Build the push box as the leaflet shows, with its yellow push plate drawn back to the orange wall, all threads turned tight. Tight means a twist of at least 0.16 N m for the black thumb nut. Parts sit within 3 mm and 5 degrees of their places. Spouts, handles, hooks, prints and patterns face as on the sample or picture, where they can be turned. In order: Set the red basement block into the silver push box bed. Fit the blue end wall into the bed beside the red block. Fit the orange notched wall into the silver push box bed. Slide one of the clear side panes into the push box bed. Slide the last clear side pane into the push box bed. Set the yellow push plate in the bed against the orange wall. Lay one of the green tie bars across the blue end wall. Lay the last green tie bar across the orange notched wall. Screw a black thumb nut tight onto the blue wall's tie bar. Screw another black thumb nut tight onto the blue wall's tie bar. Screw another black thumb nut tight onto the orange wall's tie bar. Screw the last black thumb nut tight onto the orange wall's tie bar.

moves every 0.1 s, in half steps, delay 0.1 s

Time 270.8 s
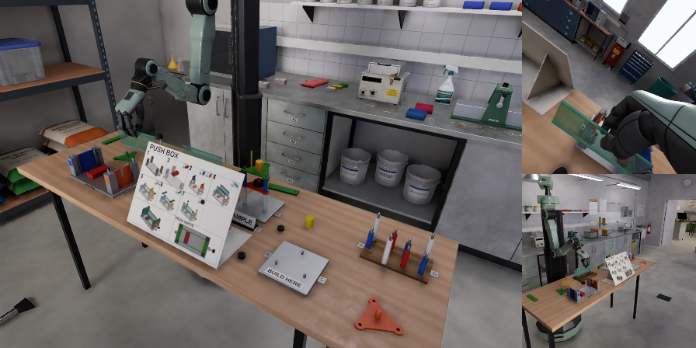C530 R375630557502600499448501415001t519547648i531567650m508567650r487552567e426617651

R400482470
R398488468500502502500
R400498468
R404508468500500504500
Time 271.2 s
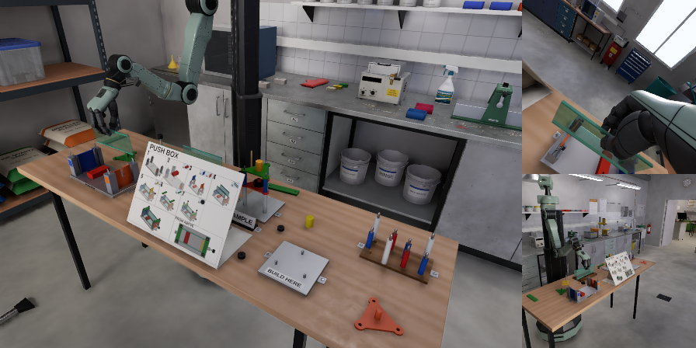C530 R350626550502600500447501415001t519547648i531567650m508567650r487552567e409610635

R414524470
R428538474
R452544484
R480542492
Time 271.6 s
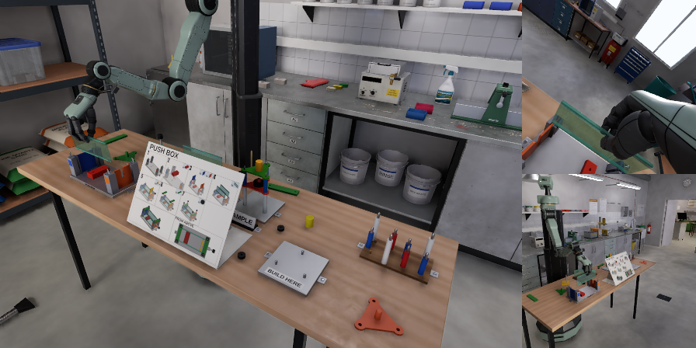C530 R333634544501600500448501415001t519547648i531567650m508567650r487552567e401606630

R498532498
R504516500500502502500
hold
hold
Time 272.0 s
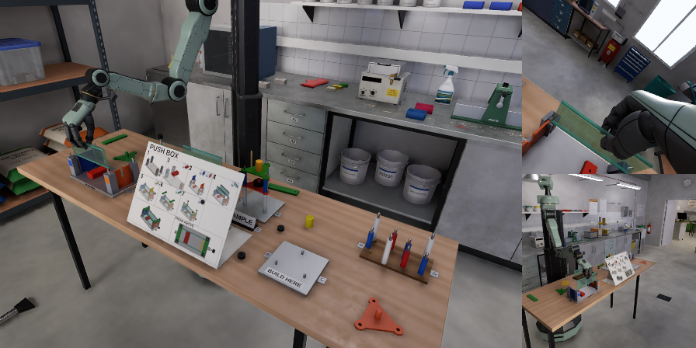C530 R333638544501600500447501415001t519547648i531567650m508567650r487552567e402606631

hold
hold
hold
hold
R502502502496500502500
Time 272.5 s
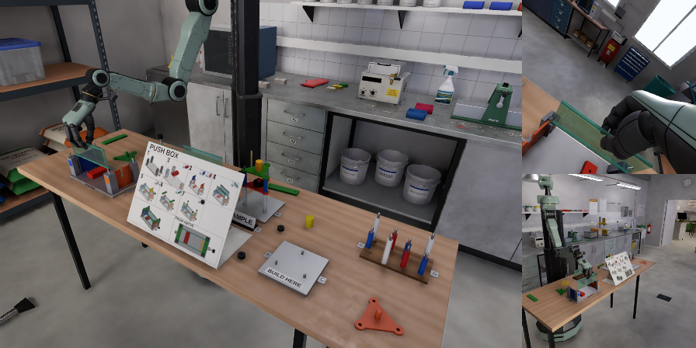C530 R333638544500600500447500415001t519547648i531567650m508567650r487552567e402606631

R502506502492500504500
R502506504492502506500
R502506504494502504500
R502506502
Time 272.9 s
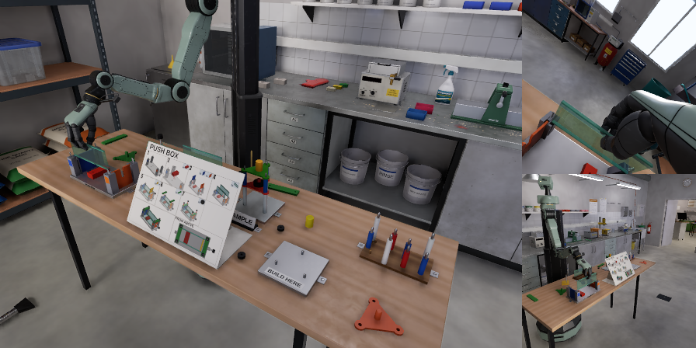C530 R333639544497600495446494416001t519547648i531567650m508567650r487552567e405609634

R500508500
R500512500
R500512500
R500512502
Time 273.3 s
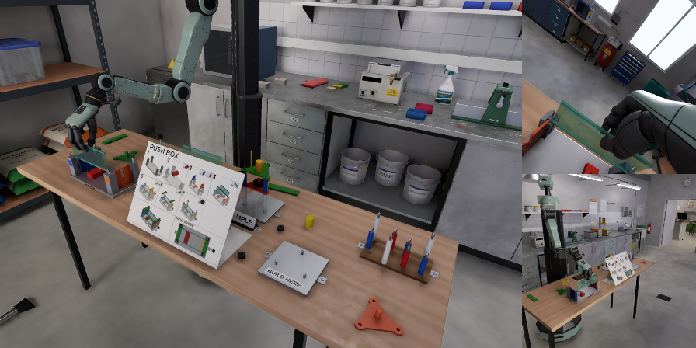C530 R333642544497600495446494416001t519547648i531567650m508567650r487552567e405609635

R500512502
R500508500
hold
hold
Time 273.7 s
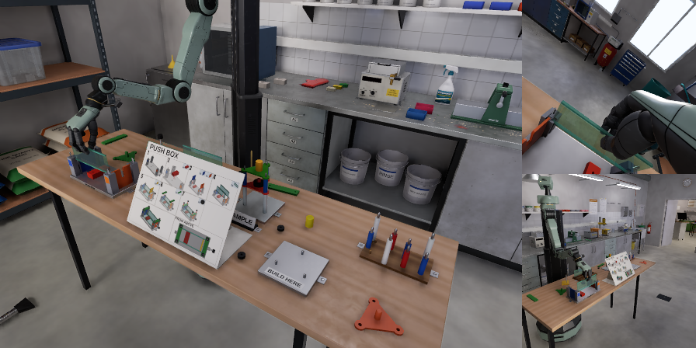C530 R333644544497600495446494416001t519547648i531567650m508567650r487552567e405609635

hold
R500514500
R500530500
R502542500
R500546500500500502500
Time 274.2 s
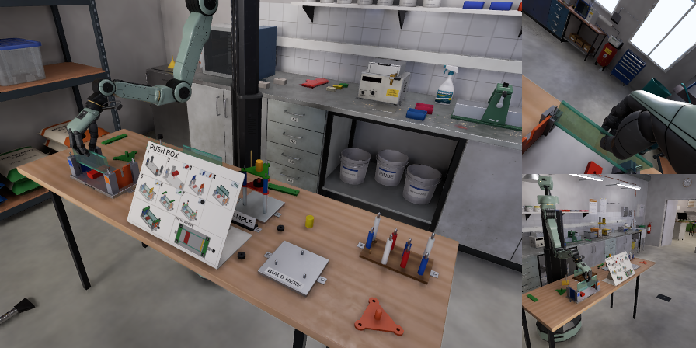C530 R333647544497600495446494416001t519547648i531567650m508567650r487552567e406609635

R500548502
R502546502
R502536500
R500522500
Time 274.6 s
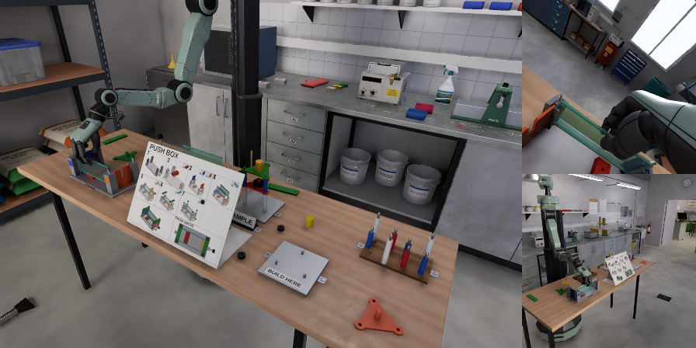C530 R333658544497600495446494416001t519547648i531567650m508567650r487552567e407610637

R500514500
R500512500
hold
R500500500
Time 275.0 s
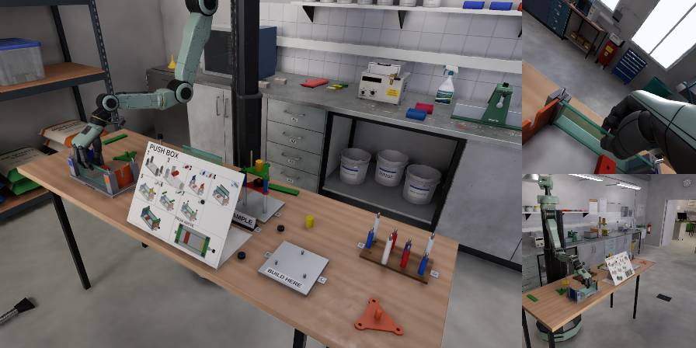C530 R333662544497600495446494416001t519547648i531567650m508567650r487552567e407610637

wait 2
Rt501505499i499497499m500497499
R500498500t500501500i500499500m500499500
Rt500499500i500501500m500501500
R500496500i500501500
